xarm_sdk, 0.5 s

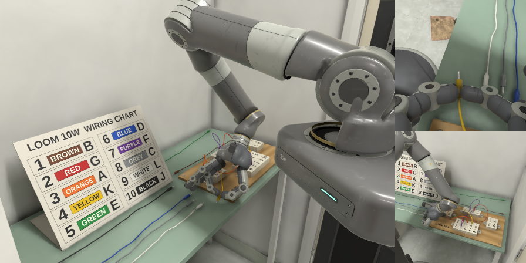R 189 -298 44, 53 44 -73, 73 -68 12, 2, tips 0 -14 158, 30 98 176, 0 10 160, -30 100 174. Base. Camera 464 377 562, -27 -88 -38, -96 29 1
arm.set_servo_cartesian([188.8, -297.6, 44.3, 170.3, -42.6, 53.7])
arm.set_gripper_position(9)
arm.move_thumb(0.0, -14.4, 157.7)
arm.move_index(30.3, 97.6, 175.6)
arm.move_middle(0.0, 10.5, 160.2)
arm.move_ring(-30.3, 99.6, 174.3)
base.move(0.0, 0.0, 0.0)

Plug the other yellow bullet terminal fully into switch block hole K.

arm.set_servo_cartesian([183.6, -304.2, 73.4, 171.4, -36.7, 57.0])
arm.set_gripper_position(2)
arm.move_thumb(0.0, -9.9, 154.9)
arm.move_index(30.3, 96.9, 175.9)
arm.move_middle(0.0, 2.5, 156.2)
arm.move_ring(-30.3, 94.4, 176.2)
